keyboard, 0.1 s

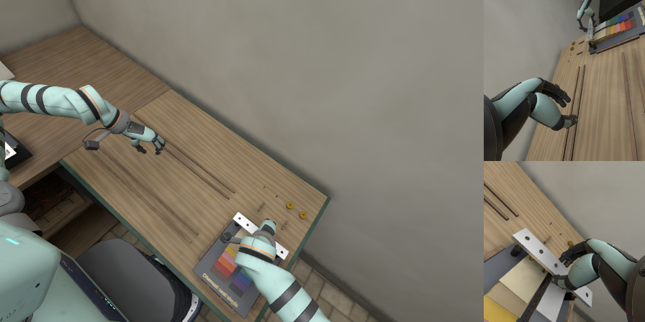R 132 660 144, -1 100 -1, 62 2 78, 23, tips 12 23 104, 20 58 105, 6 58 105. L -211 578 366, 0 100 0, -99 0 -12, 25, tips 13 -21 104, 20 -58 105, 5 -58 105. Base. Camera 1599, 10 85 51, 99 -11 0

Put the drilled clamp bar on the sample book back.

R> f5 s1 x15
